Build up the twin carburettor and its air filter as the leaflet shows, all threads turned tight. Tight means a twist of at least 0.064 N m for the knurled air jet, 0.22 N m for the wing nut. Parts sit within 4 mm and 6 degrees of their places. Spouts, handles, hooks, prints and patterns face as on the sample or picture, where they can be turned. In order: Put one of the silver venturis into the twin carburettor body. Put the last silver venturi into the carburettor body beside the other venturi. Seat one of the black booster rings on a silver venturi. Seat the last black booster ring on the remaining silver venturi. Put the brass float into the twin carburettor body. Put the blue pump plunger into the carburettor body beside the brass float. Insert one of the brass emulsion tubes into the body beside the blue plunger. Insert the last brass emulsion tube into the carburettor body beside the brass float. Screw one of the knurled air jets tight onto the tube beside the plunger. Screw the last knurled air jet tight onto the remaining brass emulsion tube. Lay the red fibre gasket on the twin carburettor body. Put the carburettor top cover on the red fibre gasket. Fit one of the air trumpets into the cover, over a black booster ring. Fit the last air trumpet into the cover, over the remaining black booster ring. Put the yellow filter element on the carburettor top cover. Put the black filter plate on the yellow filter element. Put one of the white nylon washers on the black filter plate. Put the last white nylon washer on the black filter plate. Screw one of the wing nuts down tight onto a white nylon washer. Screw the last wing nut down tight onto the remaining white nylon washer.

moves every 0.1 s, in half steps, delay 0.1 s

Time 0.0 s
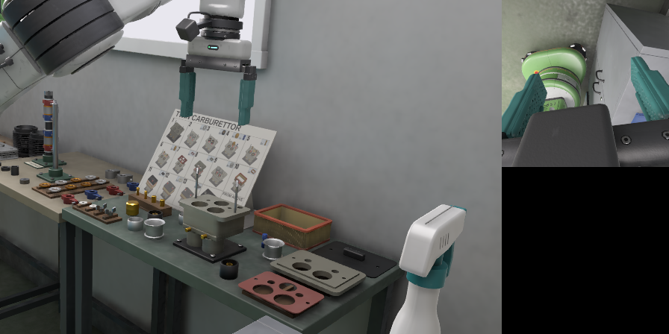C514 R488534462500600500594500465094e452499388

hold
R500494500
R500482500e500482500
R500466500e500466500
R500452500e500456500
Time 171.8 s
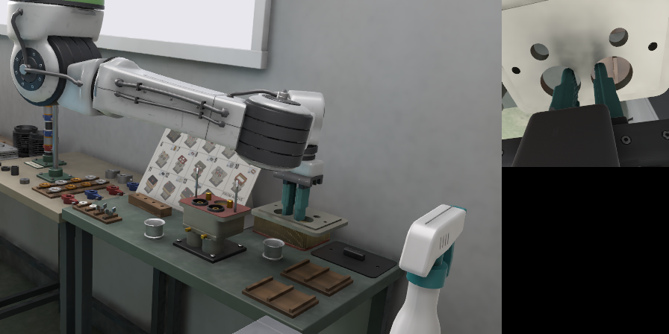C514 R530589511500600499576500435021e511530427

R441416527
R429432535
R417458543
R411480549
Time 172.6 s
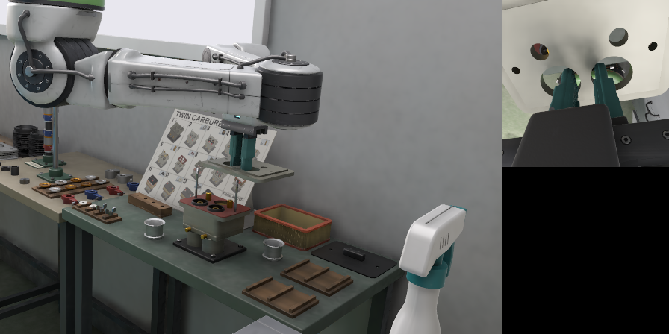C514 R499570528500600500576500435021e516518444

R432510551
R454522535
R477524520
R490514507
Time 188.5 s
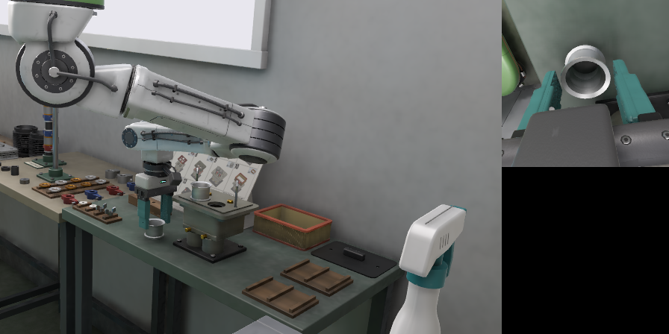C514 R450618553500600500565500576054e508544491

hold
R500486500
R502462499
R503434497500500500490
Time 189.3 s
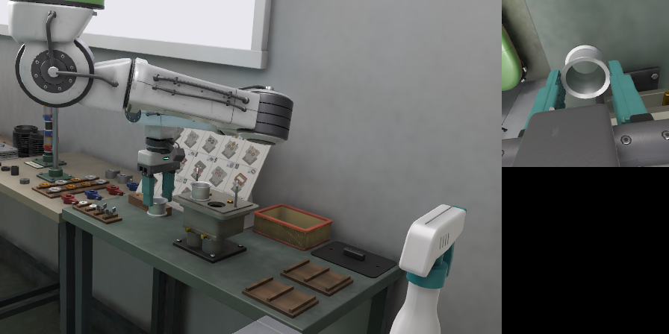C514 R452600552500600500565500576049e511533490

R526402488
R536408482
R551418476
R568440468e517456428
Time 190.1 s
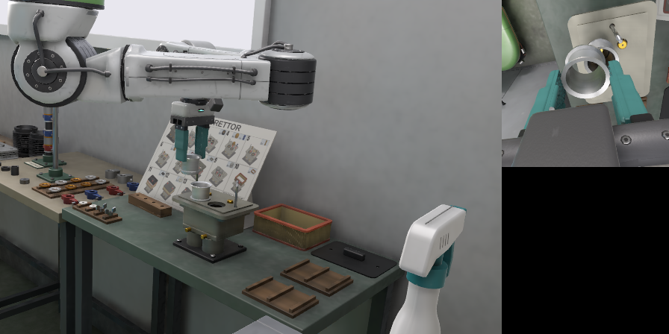C514 R474571542500600500565500576049e517515467

R566548469
R542560480
R520556491e498530486
R505542496
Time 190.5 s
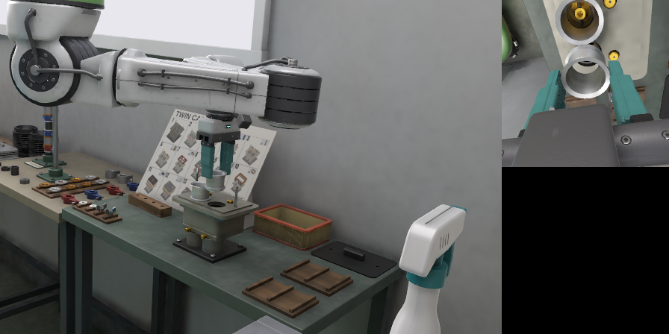C514 R488581535500600500565500576049e517523454

R499522498
hold
R500500500
hold
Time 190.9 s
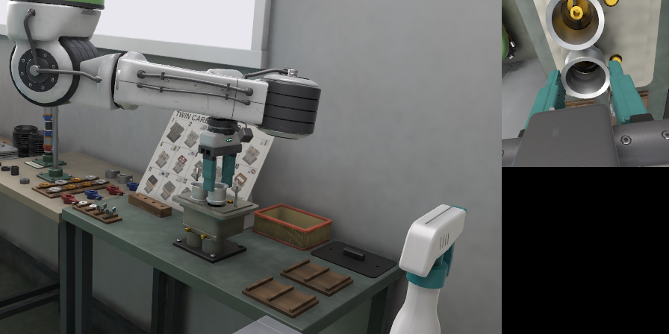C514 R489585534500600500565500576049e517525453

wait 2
R498500501
R498504501
R500506500
R500508500
R500508500
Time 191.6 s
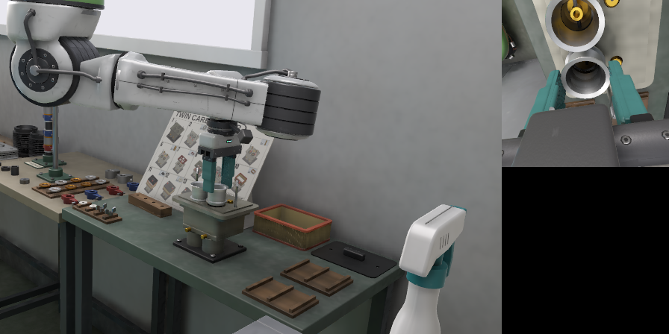C514 R489586535500600500565500576049e517525453

R500508500
R500506500
hold
hold
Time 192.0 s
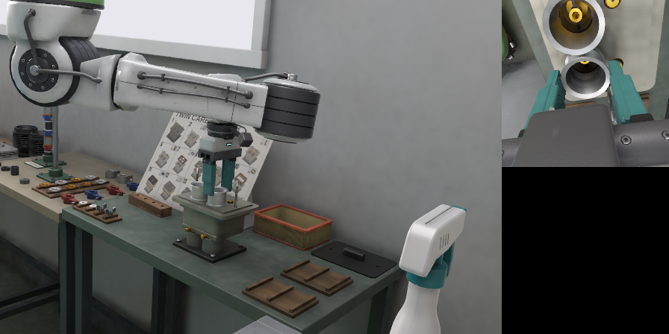C514 R489588535500600500565500576049e517526453

hold
R500500500500500500510
R500500500500500500509
hold
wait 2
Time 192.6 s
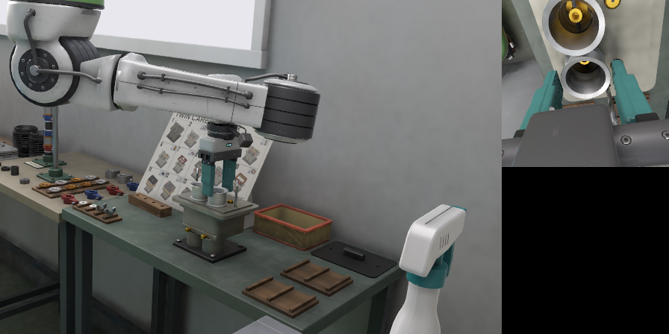C514 R489588535500600500565500576058e517527453

hold
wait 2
R500474500
R504448505
R520438523
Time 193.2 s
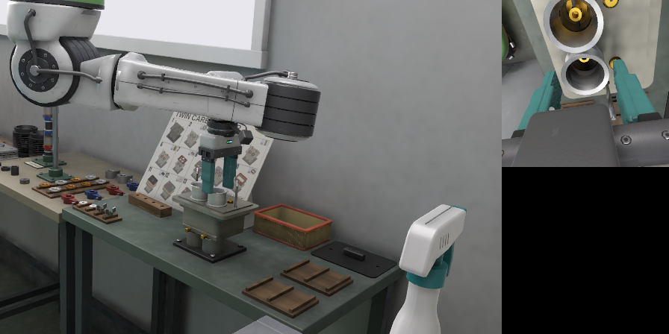C514 R489583535500600500565500576058e517524454

R539446544
R558466559e501476544
R569490566e500486548
R572518563
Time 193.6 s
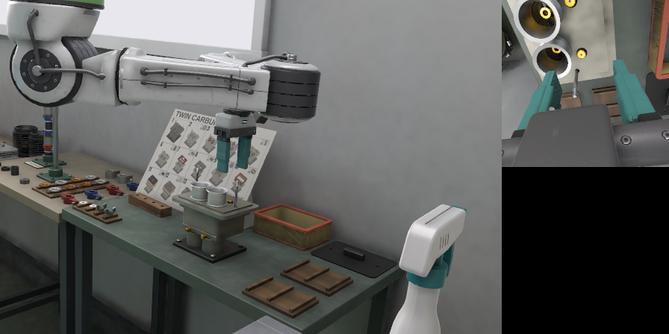C514 R498576545500600500565500576058e517519459

R572538557
R574552548
R575558544
R573566538e492530536
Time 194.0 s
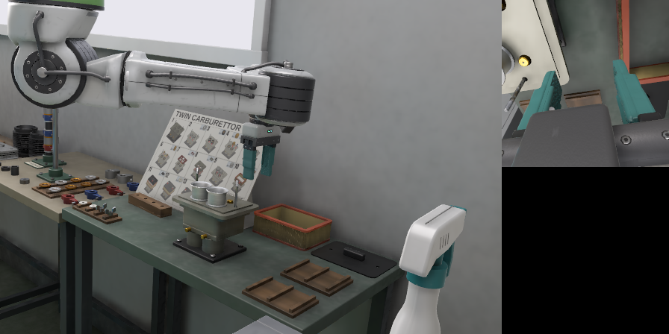C514 R514584556499600499565501576058e517522469

R568570531e491532538
R558576524e490536528
R543580516
R526570509
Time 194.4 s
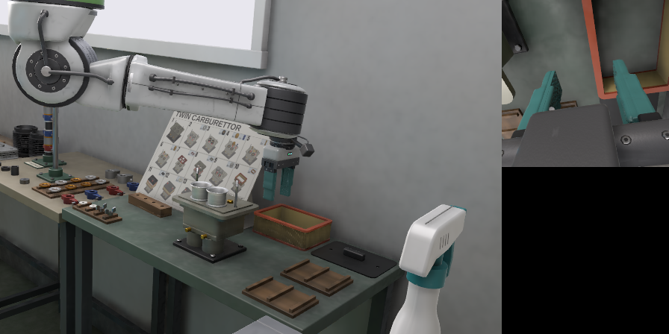C514 R527598562499600499565501576058e515529477

R511556503
R503534501
hold
R499502498
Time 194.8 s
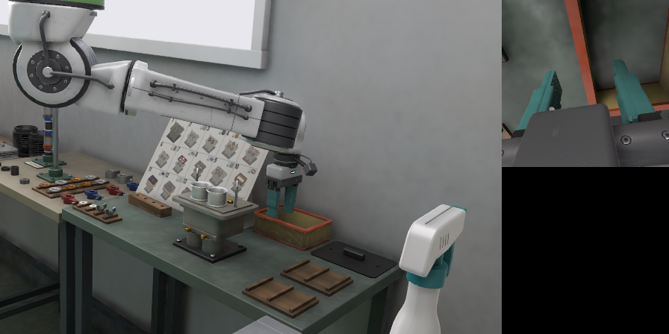C514 R529608563500600500565500576058e513536480

hold
hold
hold
R500514500500500500468
R500528500
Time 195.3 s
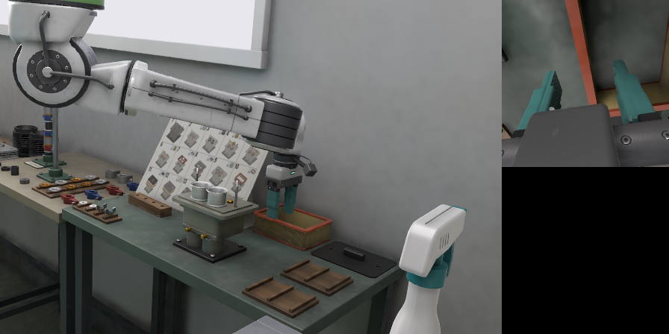C514 R529609563500600500565500576058e513536480

R498532501
R498524501
R500514500
R499508498
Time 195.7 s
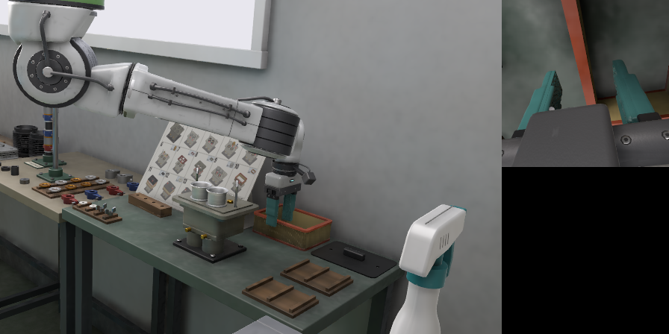C514 R529614563500600500565500576053e512540480

hold
hold
hold
R500500500500500500481
